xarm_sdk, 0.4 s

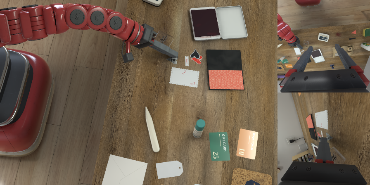R 795 -16 774, 82 -1 -57, -56 18 -81, 0. L 677 225 1051, 0 0 -100, 0 100 0, 80. Camera 791 -728 2037, -6 41 -91, 99 15 0
right.set_servo_cartesian([795.3, -15.9, 774.1, -125.4, 8.2, -96.2])
right.set_gripper_position(0)
left.set_servo_cartesian([676.9, 225.1, 1051.0, -180.0, -0.1, -180.0])
left.set_gripper_position(850)

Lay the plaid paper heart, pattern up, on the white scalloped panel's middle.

right.set_servo_cartesian([796.1, -16.3, 765.3, -125.3, 8.2, -96.1])
right.set_gripper_position(5)
left.set_servo_cartesian([676.0, 225.2, 1050.8, -180.0, -0.2, -180.0])
